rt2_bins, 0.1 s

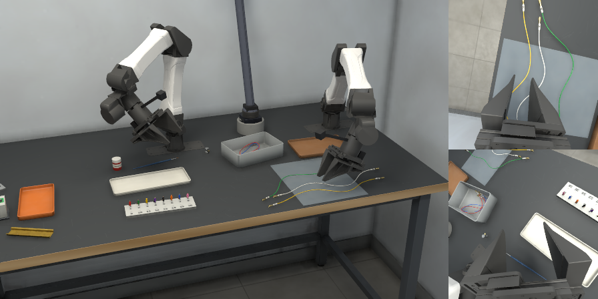R 260 -346 942, 39 54 -74, 74 -66 -9, 75. L 502 51 855, 5 -47 -88, -100 -2 -4, 31. Camera 1885 -661 1673, -87 26 -43, 29 96 -2

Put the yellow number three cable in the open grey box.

0 128 128 128 128 128 128 0 127 128 124 128 129 128 149
